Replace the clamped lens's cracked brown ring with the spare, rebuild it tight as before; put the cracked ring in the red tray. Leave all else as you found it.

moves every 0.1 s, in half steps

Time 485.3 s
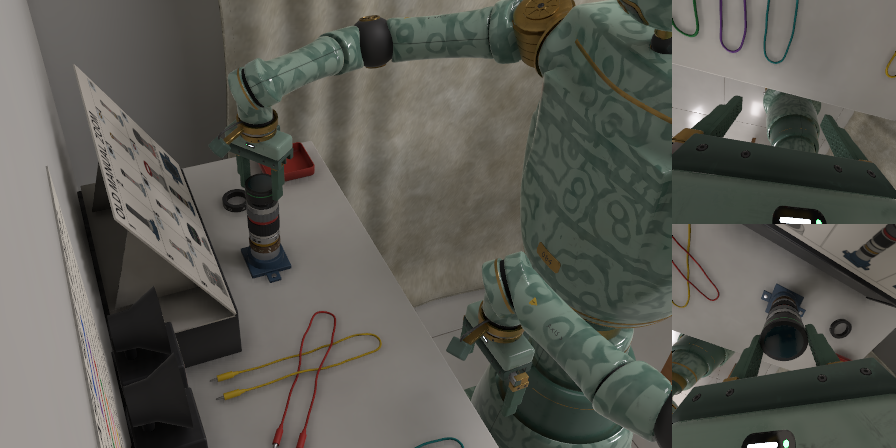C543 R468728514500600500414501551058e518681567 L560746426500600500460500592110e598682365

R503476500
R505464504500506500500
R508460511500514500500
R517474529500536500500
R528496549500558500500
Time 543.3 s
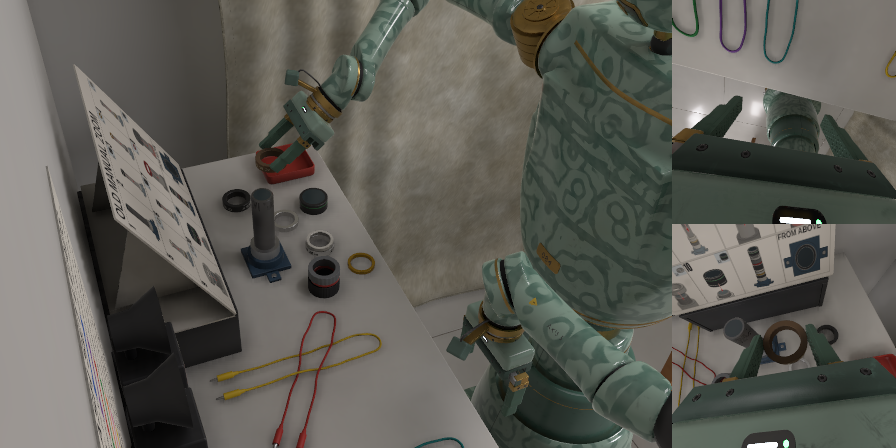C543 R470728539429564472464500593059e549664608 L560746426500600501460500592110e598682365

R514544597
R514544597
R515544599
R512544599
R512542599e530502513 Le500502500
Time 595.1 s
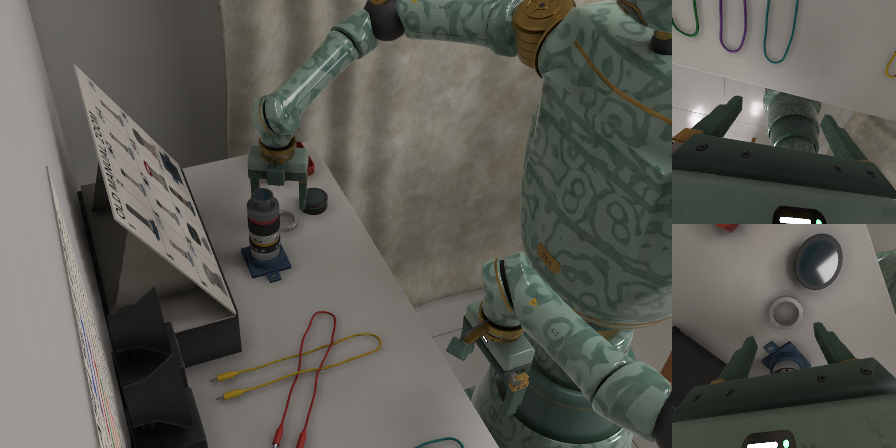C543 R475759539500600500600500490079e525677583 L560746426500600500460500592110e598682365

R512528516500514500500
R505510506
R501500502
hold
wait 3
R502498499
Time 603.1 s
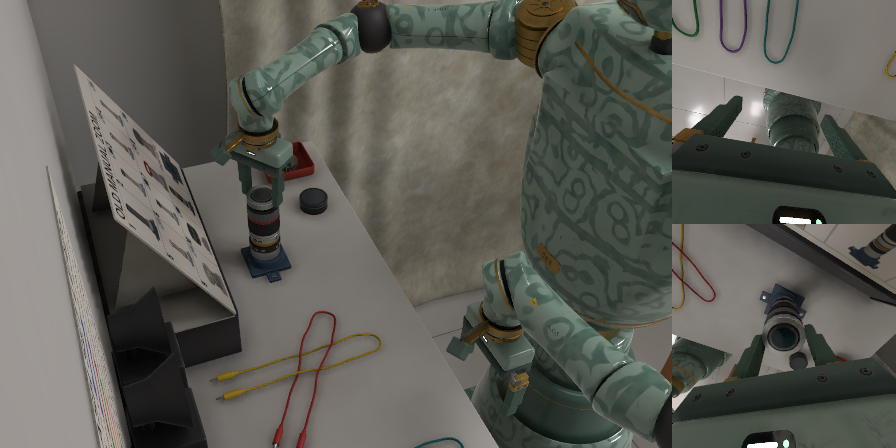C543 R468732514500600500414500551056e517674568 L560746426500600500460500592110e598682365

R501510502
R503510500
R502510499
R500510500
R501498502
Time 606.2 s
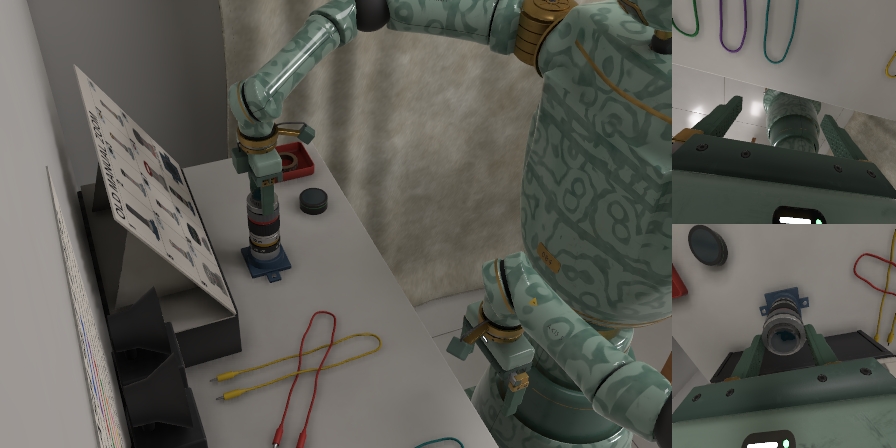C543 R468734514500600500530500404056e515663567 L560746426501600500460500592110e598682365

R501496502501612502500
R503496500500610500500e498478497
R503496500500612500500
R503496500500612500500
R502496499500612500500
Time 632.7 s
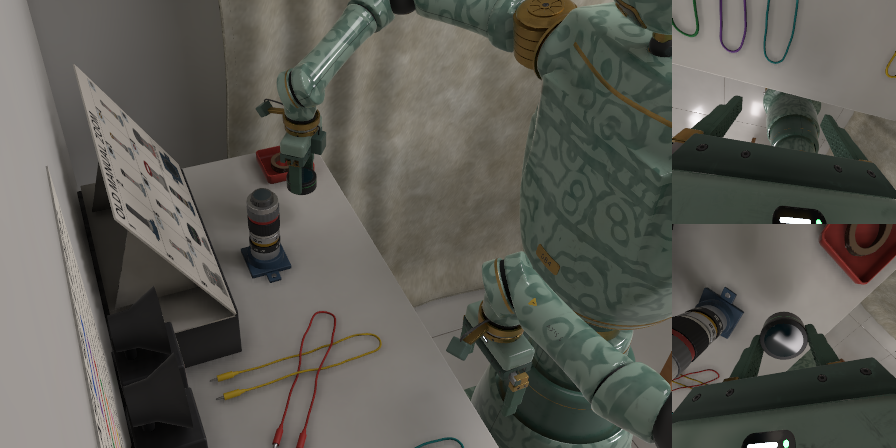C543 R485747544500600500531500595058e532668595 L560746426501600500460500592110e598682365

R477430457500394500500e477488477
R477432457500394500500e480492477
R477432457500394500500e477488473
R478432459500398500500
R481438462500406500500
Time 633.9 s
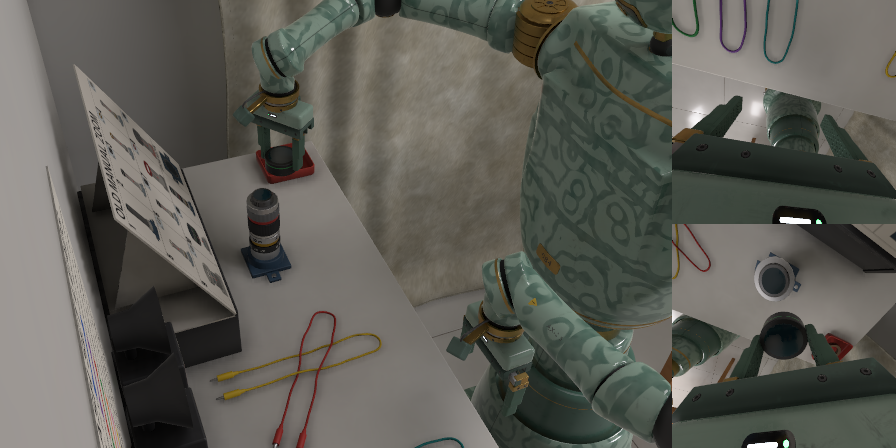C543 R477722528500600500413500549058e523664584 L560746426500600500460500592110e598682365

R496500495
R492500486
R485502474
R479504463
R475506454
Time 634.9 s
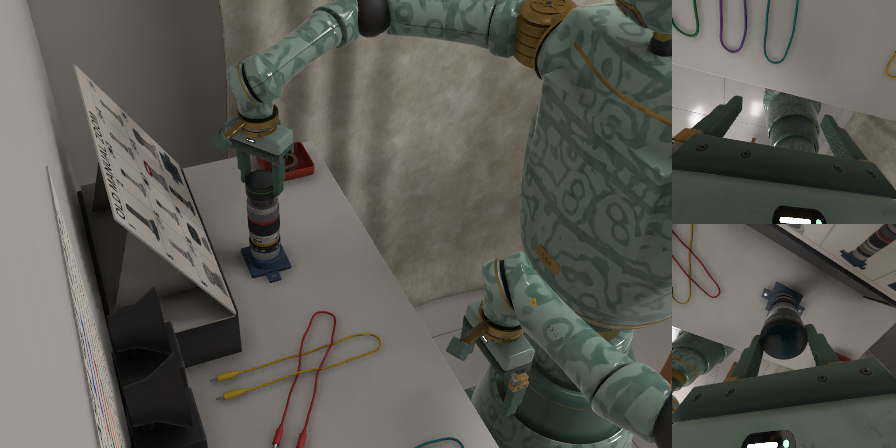C543 R468726515500600500413500549058e516666569 L560746426500600500460500592110e598682365

hold
hold
hold
R502500499
R502502499
R502504499
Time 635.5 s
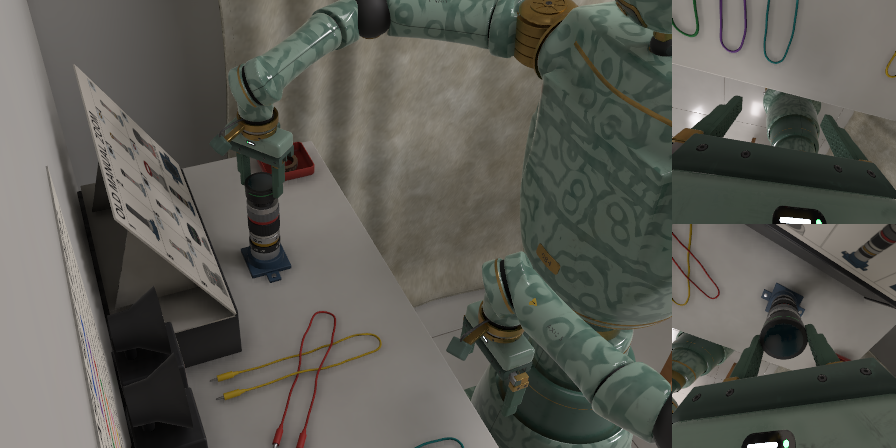C543 R468727514500600500413500549058e516667569 L560746426500600500460500592110e598682365

R502506499
R502508499
R500508500
R502508499
R502498499
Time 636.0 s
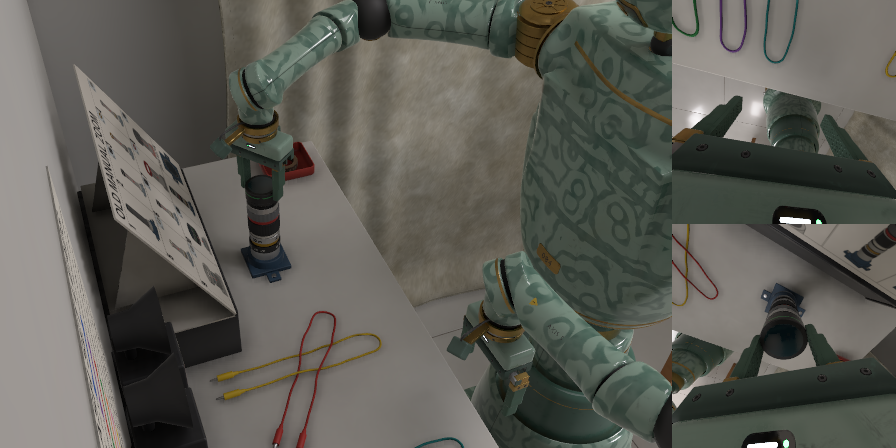C543 R468728514500600500413500549058e516668569 L560746426500600500460500592110e598682365

hold
hold
hold
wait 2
R502498499500518500500
R502500499500540500500
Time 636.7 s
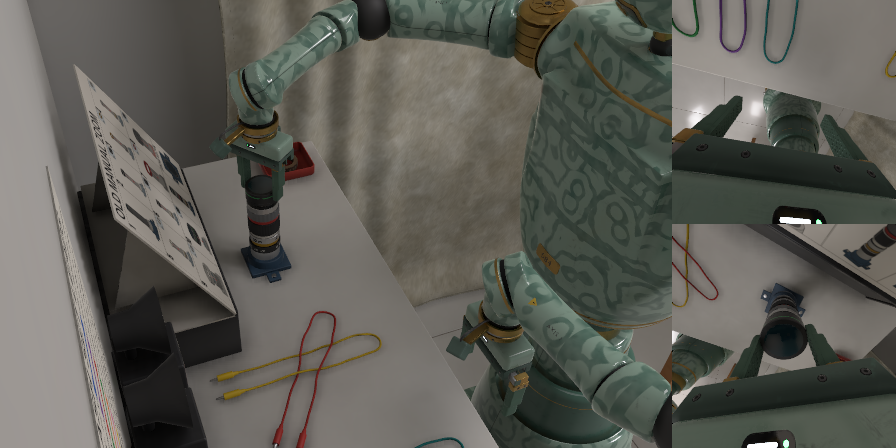C543 R468728514500600500415500553058e516667569 L560746426500600500460500592110e598682365

R502500499500572500500
R502500499500598500500
R502500499498610501500
R502500499498612501500
R502500499500612500500e498480497
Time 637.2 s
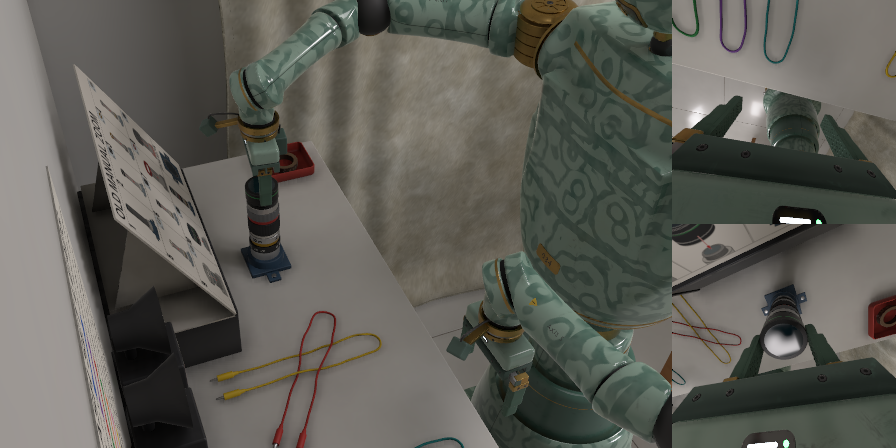C543 R468728514500600500474500597058e515665569 L560746426500600500460500592110e598682365

R502500499500612500500
R502500499500612500500
R500500500500612500500
R500500500500612500500
R500500500500612500500e498484497
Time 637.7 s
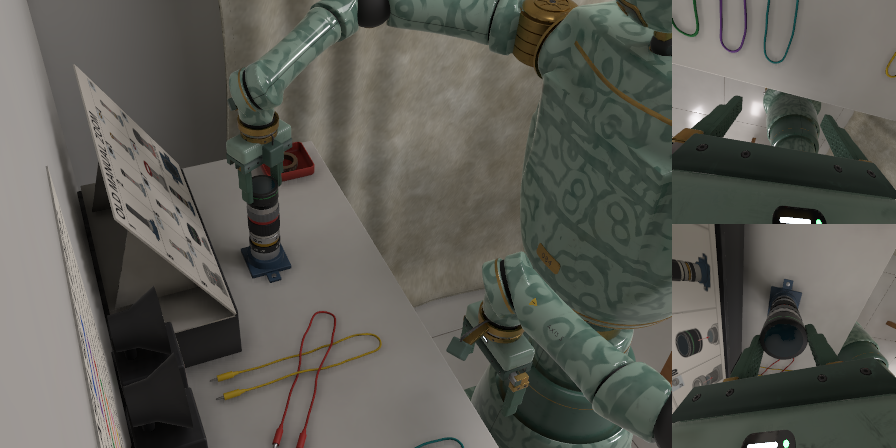C543 R468728514500600500576500564058e515661568 L560746426501600500460500592110e598682365

R500500500500612500500
R500500500500612500500
R500500500498612501500e499480496
R500500500498612501500
R500498500500612500500
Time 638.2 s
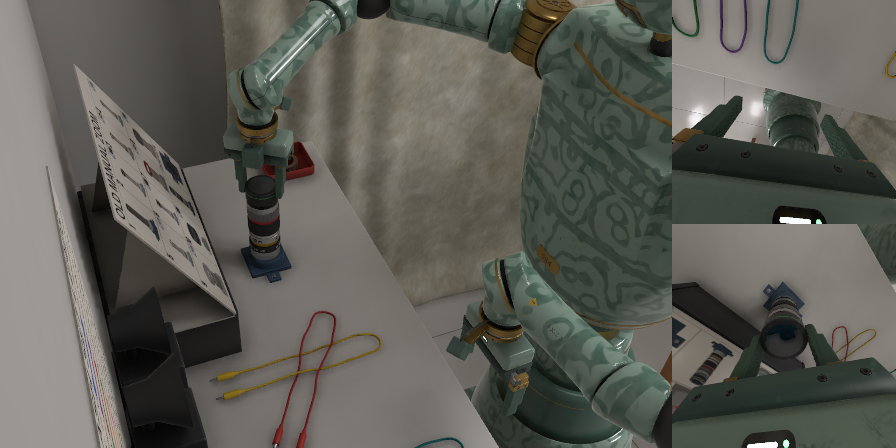C543 R468728514500600500595500468058e515656567 L560746426500600500460500592110e598682365

R500498500500612500500
R500498500500612500500
R501498502500612500500e500478493
R501496502500610500500
R501496502500610500500
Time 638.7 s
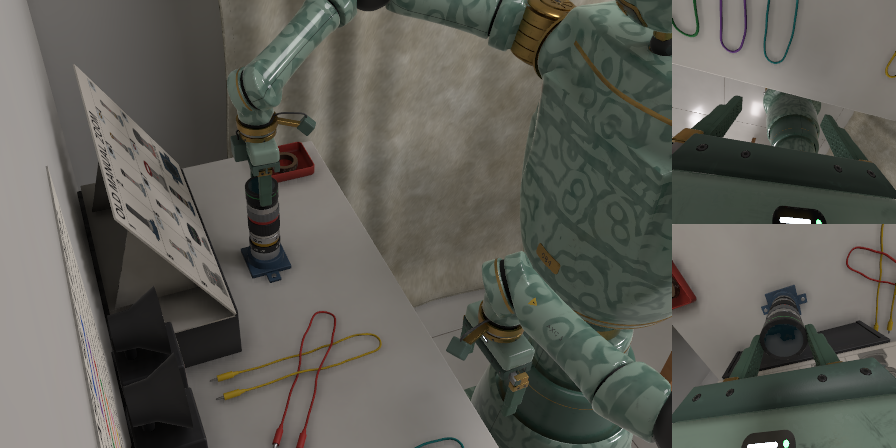C543 R468728514500600500521500402058e515651566 L560746426501600500460500592110e598682365

R501496502500612500500
R503496500500612500500e499490496
R503496500500612500500
R503494500500612500500e502496503
R503494500500612500500
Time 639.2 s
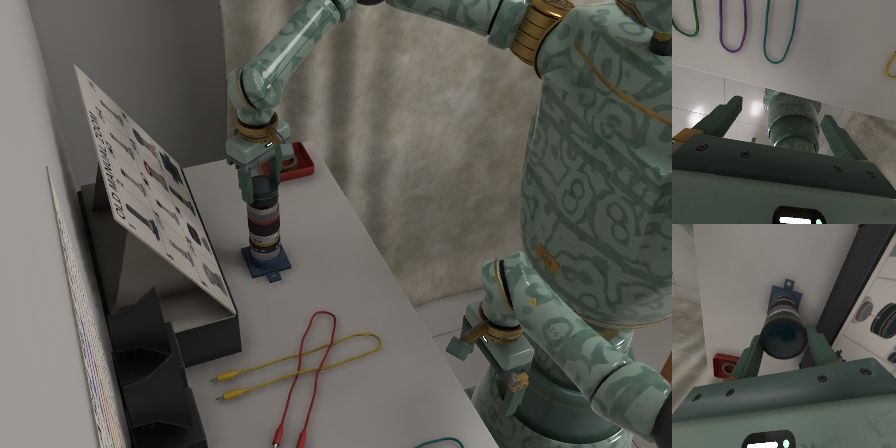C543 R468728514500600500427500431058e515649565 L560746426501600500460500592110e598682365

R503494500500604500500
R502494499500568500500
hold
hold
hold
R503498500
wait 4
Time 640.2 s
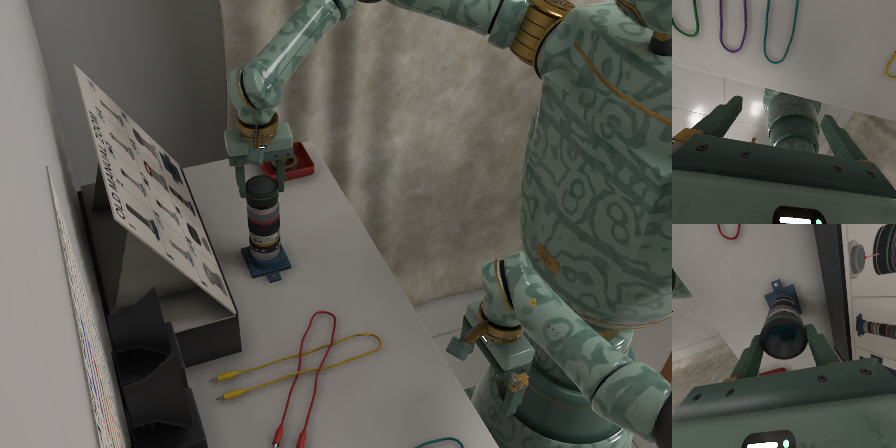C543 R468729514500600500403500475058e515647564 L560746426501600500460500592110e598682365

hold
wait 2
R502496499500482500515
R502496499500460500500
R501496502500428500500
R501498502500404500500
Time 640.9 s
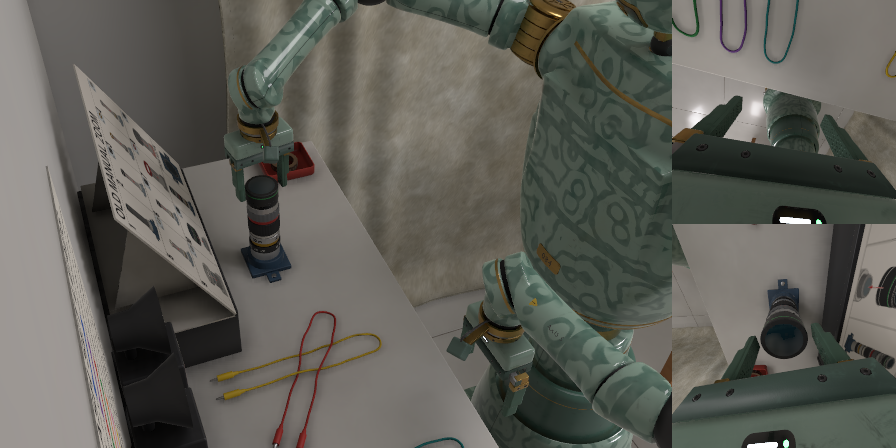C543 R468728514500600500420500440073e515649565 L560746426500600500460500592110e598682365

R501500502500392500500
R500500500500388500500
R500500500500388500500
R500500500501390502500e501512504
R501500502501388502500
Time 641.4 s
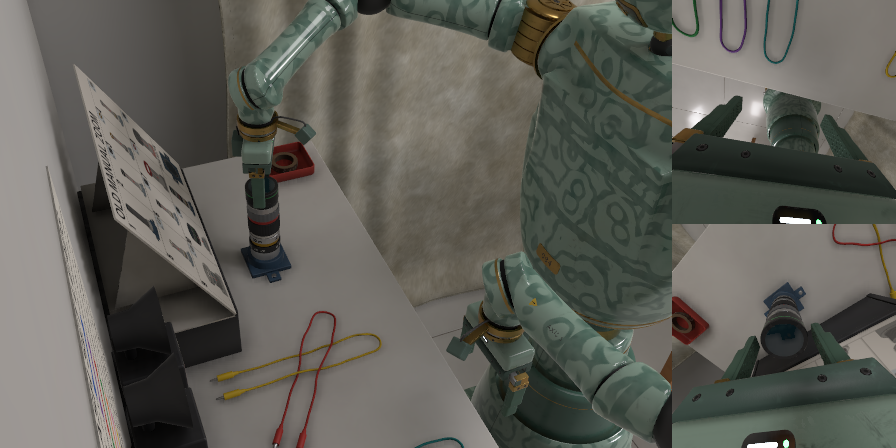C543 R468728514500600500509500400073e515654567 L560746426500600500460500592110e598682365

R503498500500386500500
R502498499500388500500
R500500500500388500500
R501500502502390499500
R501500502500388500500
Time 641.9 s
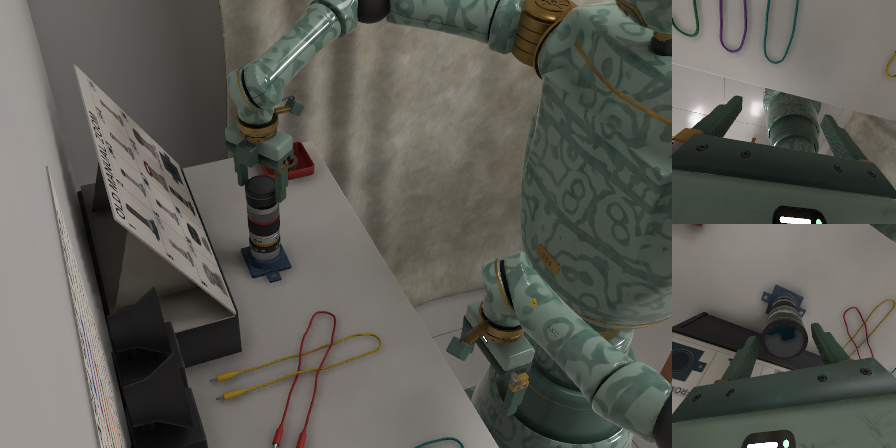C543 R468728514500600500590500456073e515659568 L560746426500600500460500592110e598682365

R500500500500388500500e501510502
R500500500500388500500
R502498499500388500500
R503500500500388500500
R500500500500390500500
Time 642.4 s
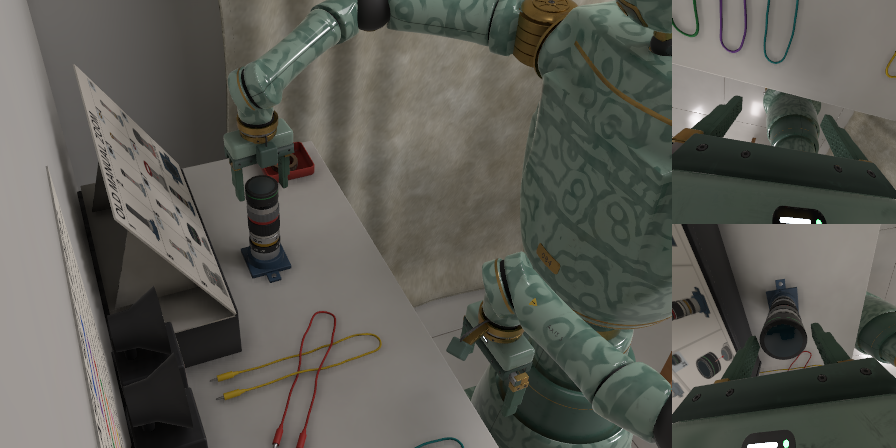C543 R468728514501600500584499555073e515663569 L560746426500600500460500592110e598682365

R500500500501388502500
R500500500501388502500e501510502
R502500499500388500500
R502498499500388500500
R501498502500388500500
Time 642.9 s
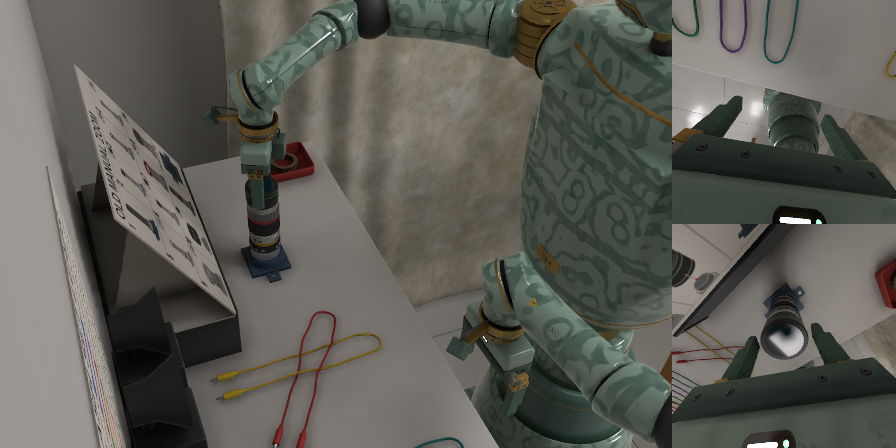C543 R468728514500600500497500600073e515667569 L560746426500600500460500592110e598682365

R501500502500386500500
R500500500500388500500
R502500499500390500500e502510499
R502500499500396500460
R500498500500434500460
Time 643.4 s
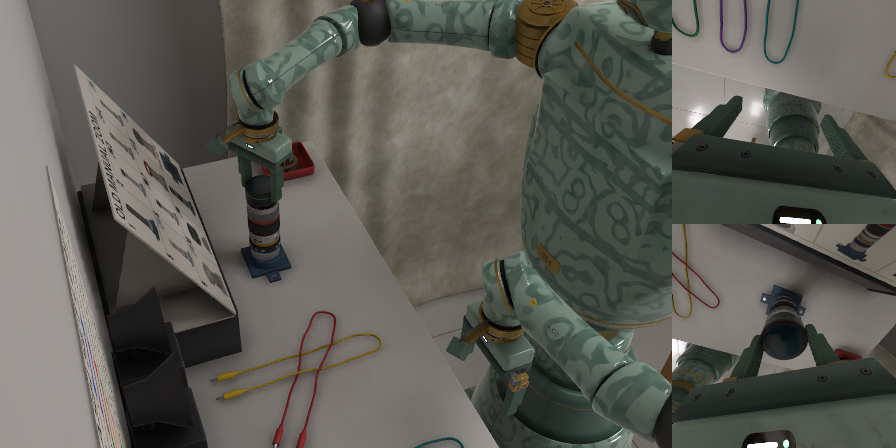C543 R468728514500600500415500553058e516670569 L560746426500600500460500592110e598682365

R501500502500478500460
R501500502500516500490
R501500502500540500490
R501500502500572500490
R501500502500598500500
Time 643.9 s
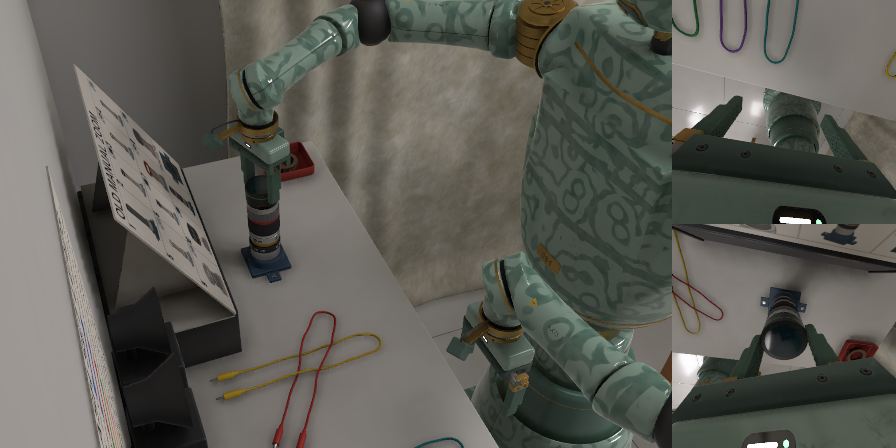C543 R468728514500600500438500579058e516670569 L560746426500600500460500592110e598682365

R501500502500608500500
R503500500500610500500e497482500
R503500500500612500500
R503500500500612500500
R503500500500614500500
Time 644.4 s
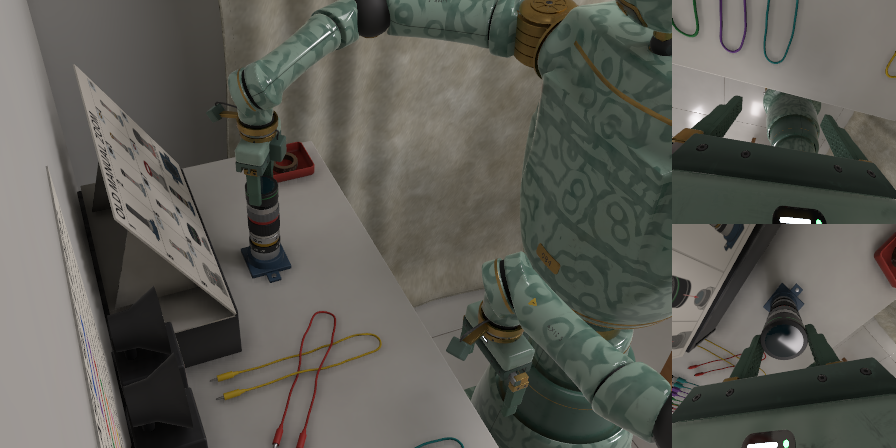C543 R468728514500600500524500597058e515666569 L560746426501600500460500592110e598682365

R503500500498614501500
R503500500498612501500e498482501
R502500499498612501500
R502500499498612501500
R502500499498612501500
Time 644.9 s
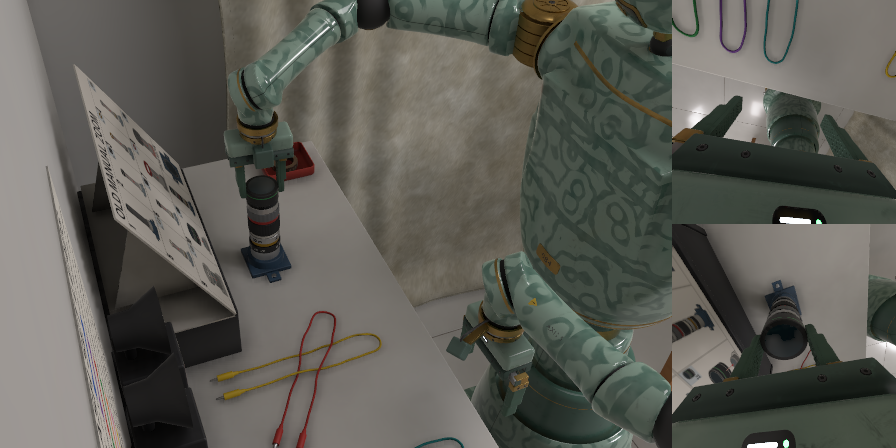C543 R468728514500600501598500518058e515662568 L560746426500600500460500592110e598682365

R502500499498612501500
R502500499498612501500
R502500499498612501500e500482500
R502500499498612501500
R500500500501612502500
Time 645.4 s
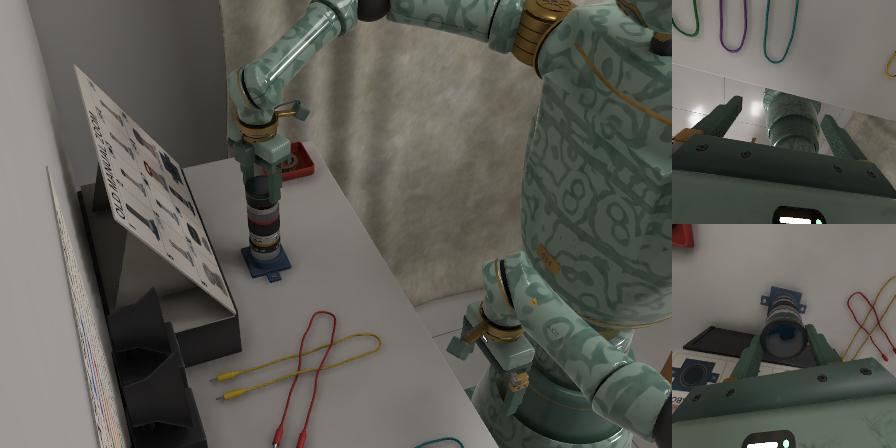C543 R468728514500600499566499425058e515658568 L560746426500600500460500592110e598682365

R500500500500610500500
R500500500500612500500e499480496
R500500500501612502500
R500500500500612500500
R500500500500612500500
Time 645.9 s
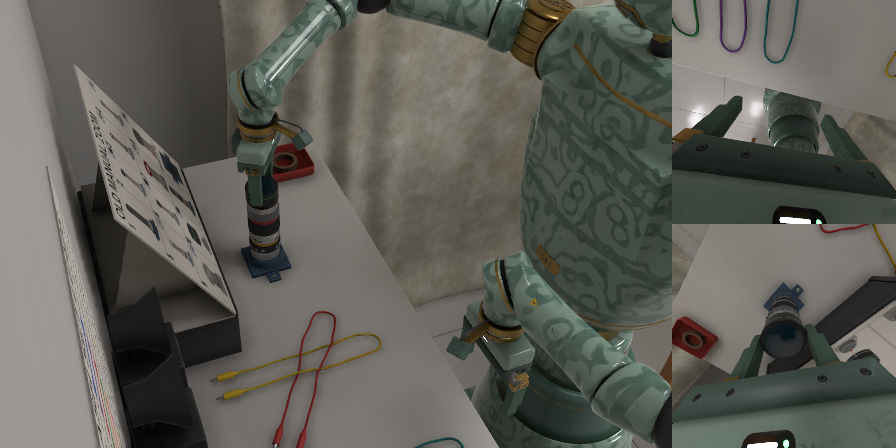C543 R468728514500600500470500404058e515654567 L560746426500600500460500592110e598682365

R500500500500612500500
R500500500500612500500e499476488
R500500500500612500500
R500500500500604500500
R500500500500566500500
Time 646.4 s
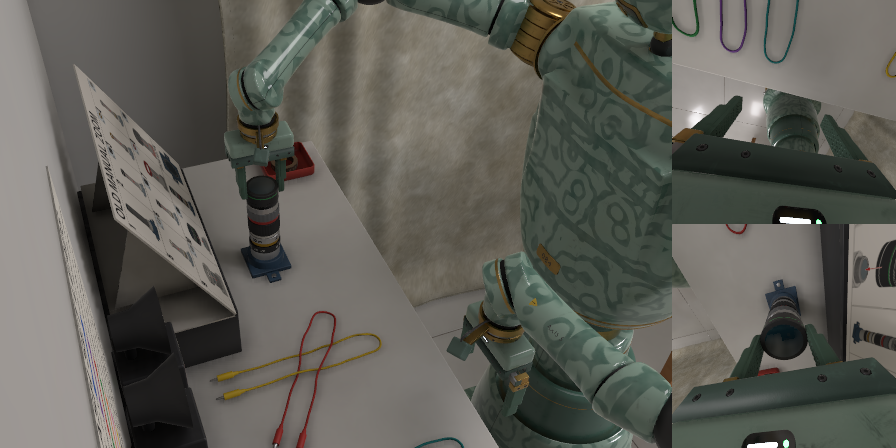C543 R468729514500600500404500471058e514648564 L560746426501600500460500592110e598682365

R500500500500524500500
hold
hold
R501500502500482500515
R501500502500458500500
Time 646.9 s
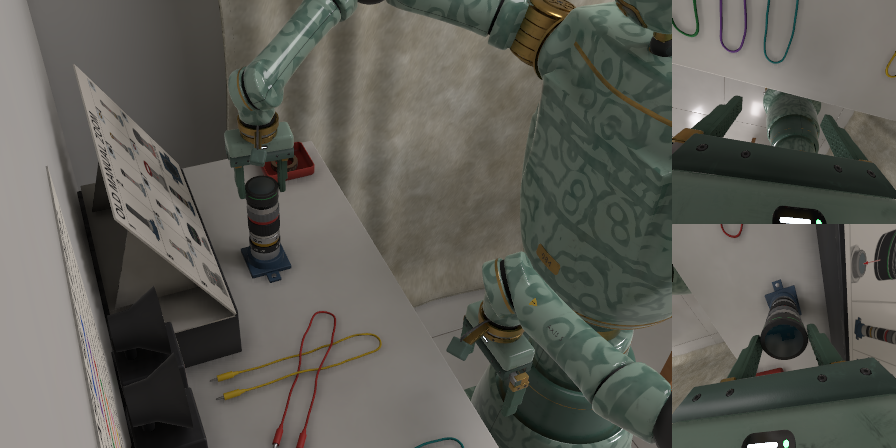C543 R468729514500600500406500466073e515648564 L560746426500600500460500592110e598682365

R500500500500428500500
R502500499500404500500
R501500502500392500500
R501500502500388500500e500512503
R500498500500386500500
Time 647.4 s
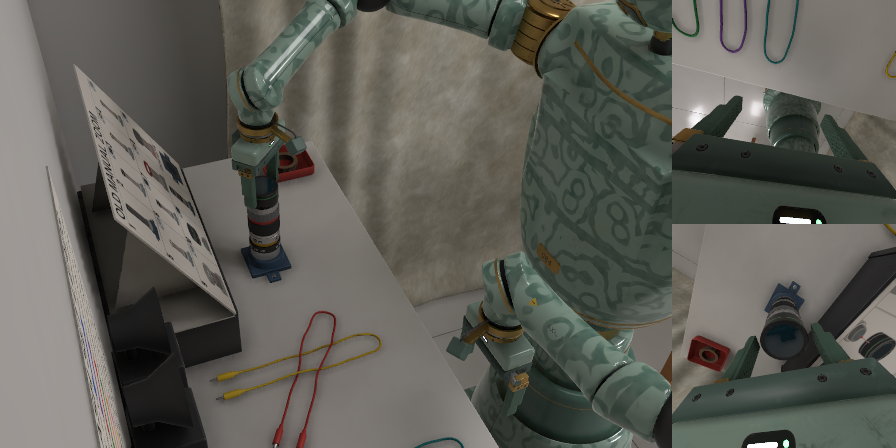C543 R468729514500600500469500405073e515653566 L560746426500600500460500592110e598682365

R502498499501388502500
R501500502501388502500
R500500500500388500500
R500500500500388500500
R503500500500388500500
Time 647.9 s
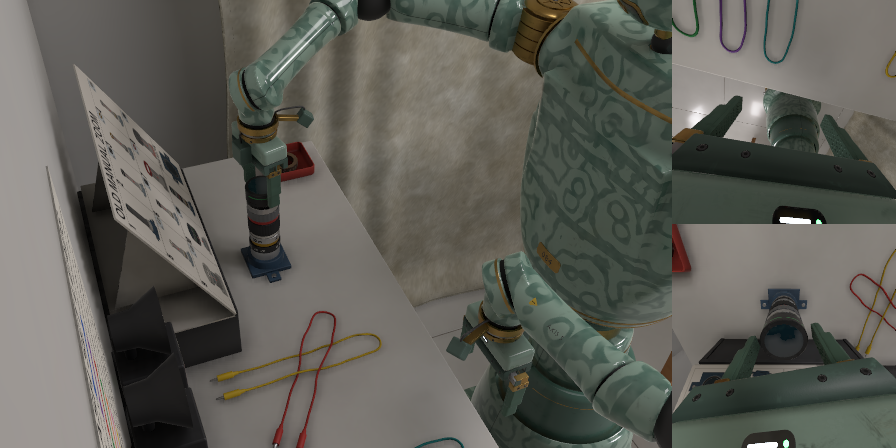C543 R468729514500600499565500424073e515657568 L560746426500600500460500592110e598682365

R503498500500388500500
R500498500500388500500
R500500500500390500500
R501500502501388502500e498510501
R501500502501388502500
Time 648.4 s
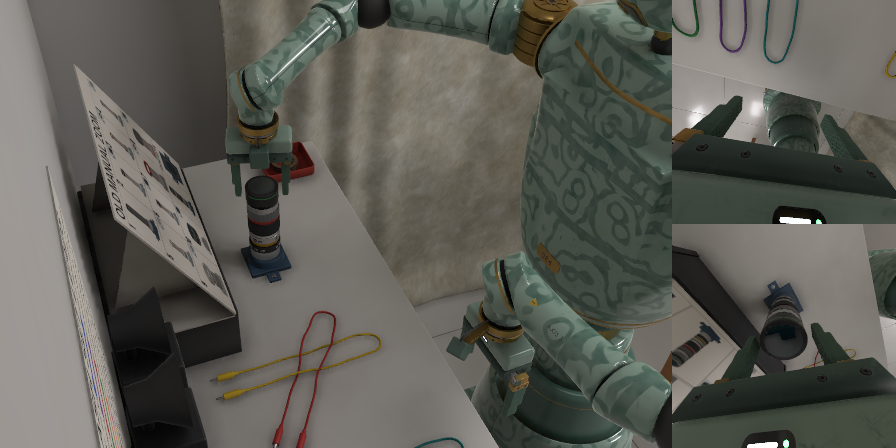C543 R468729514500600500598500517073e515662569 L560746426501600500460500592110e598682365

R500498500500390500500
R500498500500390500500
R500500500500388500500
R502500499500388500500
R502500499500388500500e502510499
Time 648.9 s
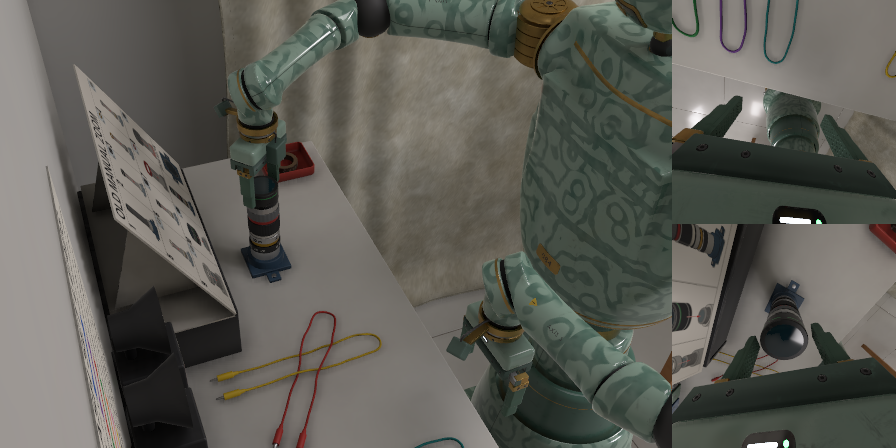C543 R468729514501600500546500589073e515666569 L560746426500600500460500592110e598682365

R501498502501388502500
R501498502501388502500
R501500502500390500500
R500500500500388500500
R500500500500388500500
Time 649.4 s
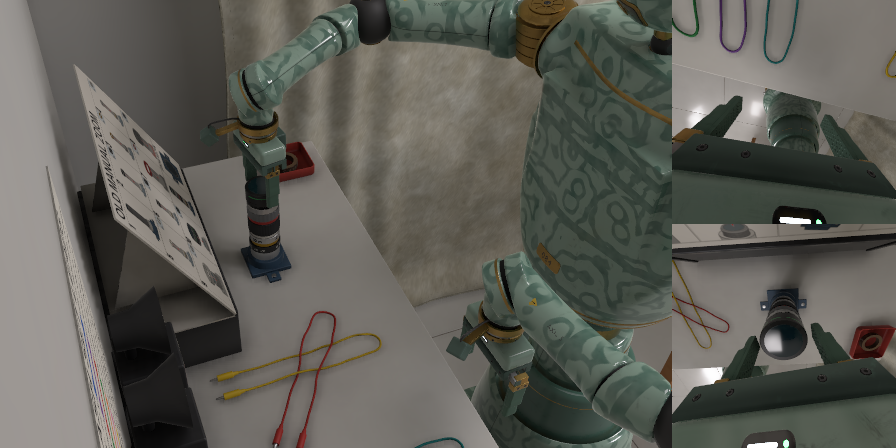C543 R468729514500600500439500579073e516670569 L560746426501600500460500592110e598682365

R502500499500396500460
R501500502500434500460
R500498500500480500460e498494501
R500498500500516500490
R500498500500540500490
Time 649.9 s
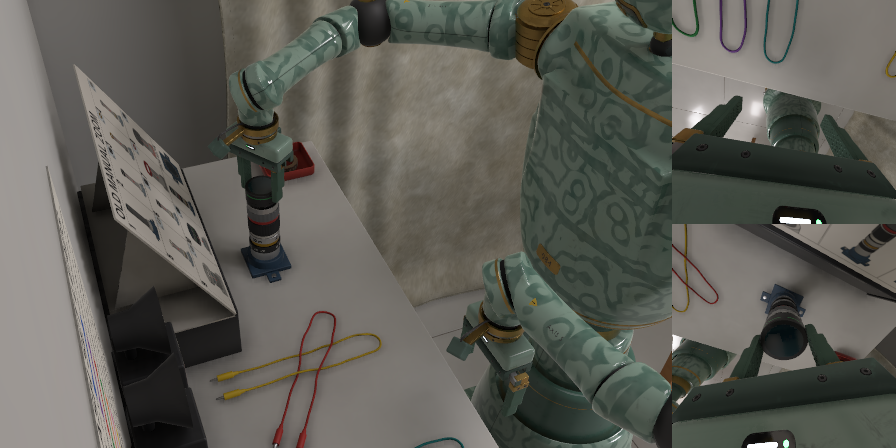C543 R468729514500600500418500557058e516671569 L560746426500600500460500592110e598682365

R500498500500570500490
R500498500500598500500
R500498500500610500500
R500498500500612500500
R500498500498610501500
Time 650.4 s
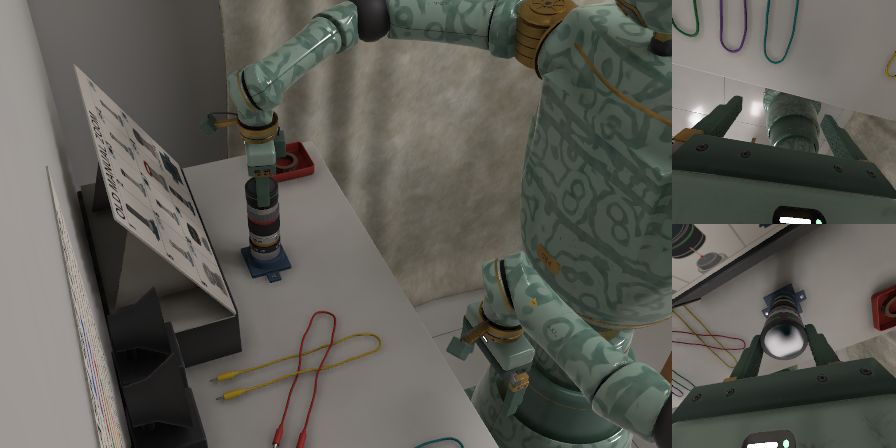C543 R468729514500600500495500600058e516668569 L560746426500600500460500592110e598682365

R500498500498612501500
R500498500500612500500e499480498
R500498500500612500500
R500498500500612500500
R500498500500612500500
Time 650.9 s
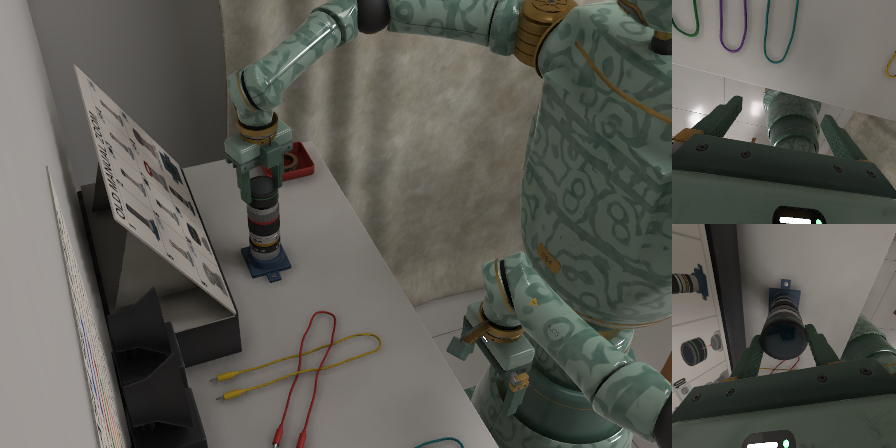C543 R468729514501600500576500565058e515664568 L560746426501600500460500592110e598682365

R500498500500612500500
R501498502500610500500
R501498502501612502500e499476498
R501498502501612502500
R500498500500612500500
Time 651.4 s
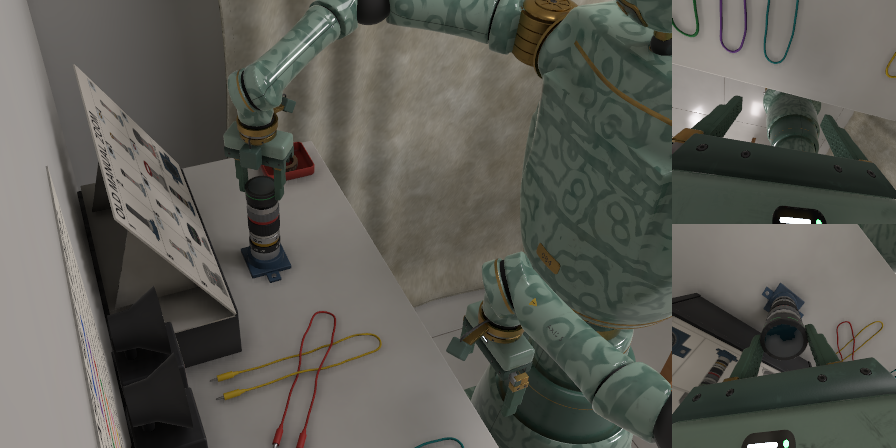C543 R468729514501600500591499458058e515660568 L560746426501600500460500592110e598682365

R500498500500612500500
R500498500501612502500
R503498500501612502500
R503498500501612502500
R503498500501612502500e499480496
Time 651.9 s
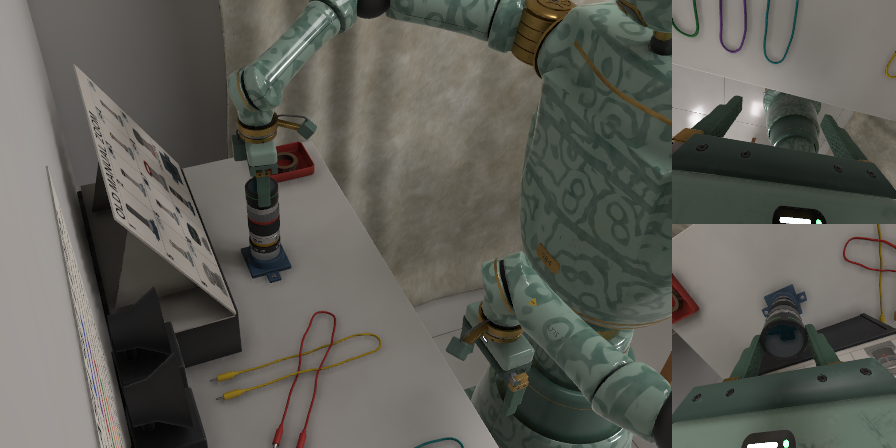C543 R468729514500600500511500401058e515656567 L560746426501600500460500592110e598682365

R502498499500612500500
R502498499500612500500
R502498499500612500500e499474488
R502498499500612500500
R502498499500612500500
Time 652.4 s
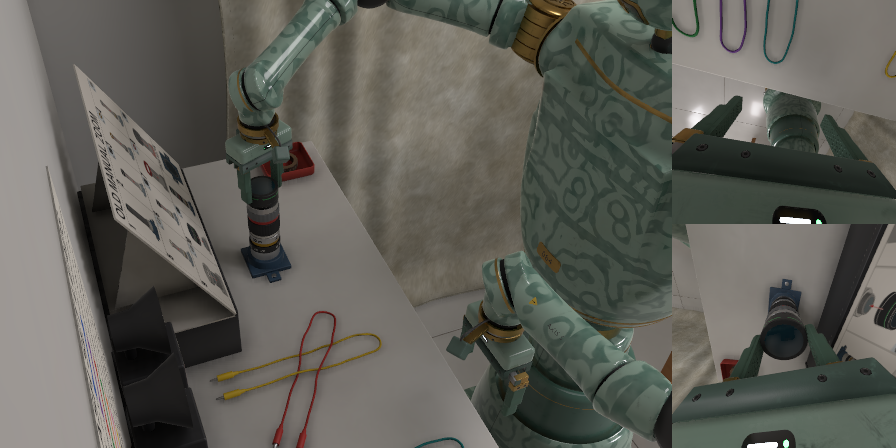C543 R468729514500600500427500432058e515650565 L560746426500600500460500592110e598682365

R502498499500604500500
R502498499500566500500
hold
R502498499500504500500
hold
hold
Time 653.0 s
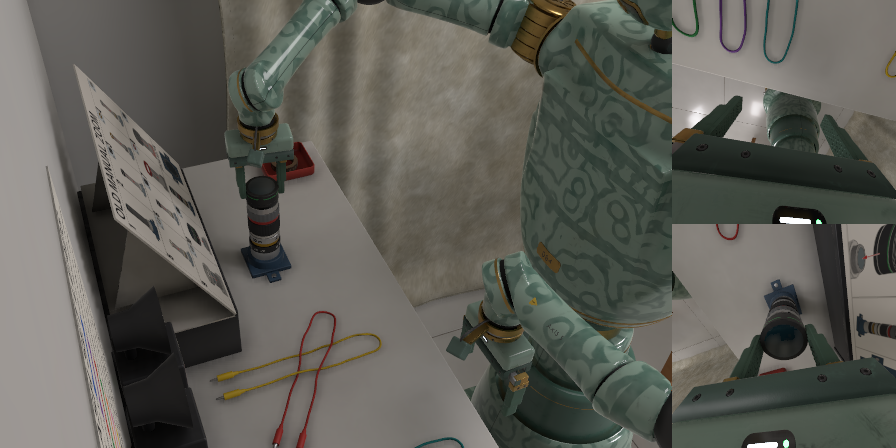C543 R468729514500600500403500475058e514648564 L560746426501600500460500592110e598682365

R502498499500482500515
R502498499500460500500
R501500502500430500500
R500500503500406500500
R500500503500396500500
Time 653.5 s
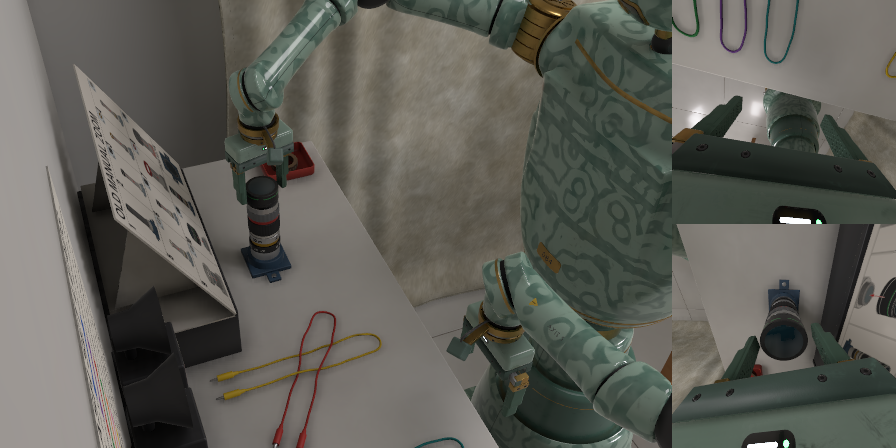C543 R468729514500600500419500441073e515651566 L560746426500600500460500592110e598682365

R500498500500394500500
R502500499500392500500e498510501
R503500500500394500500
R500498500500394500500
R501498502500394500500
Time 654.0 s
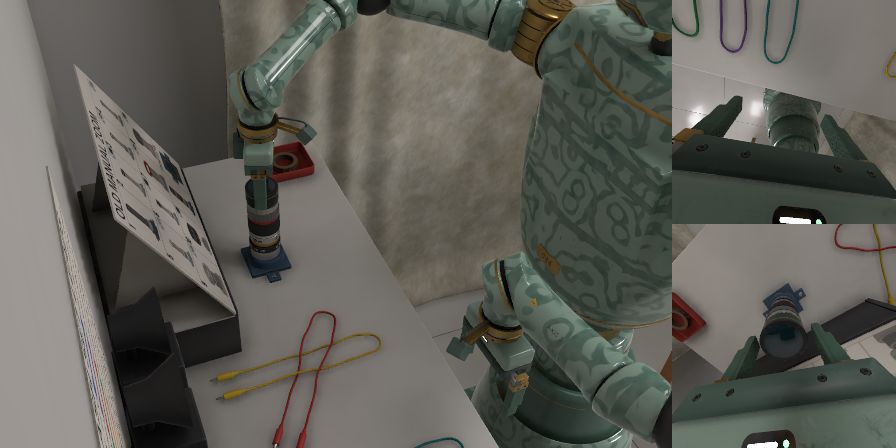C543 R468729514500600499513499401073e515655567 L560746426500600500460500592110e598682365

R501500502500392500500
R500500500501394502500
R500500500501392502500
R503500500500394500500
R503498500502392499500
